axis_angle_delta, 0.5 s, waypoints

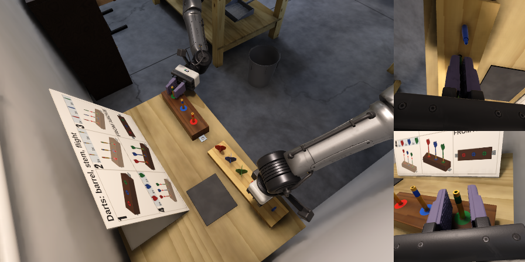R 522 51 70, 92 40 0, 40 -92 0, 26. L 476 516 55, 0 0 -100, 100 5 0, 5. Camera 686 592 702, -21 -47 -86, -86 50 -6

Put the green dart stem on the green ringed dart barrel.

right position: 0.0 0.1 0.0
left position: 0.6 -5.5 6.7; gripper: 0.0
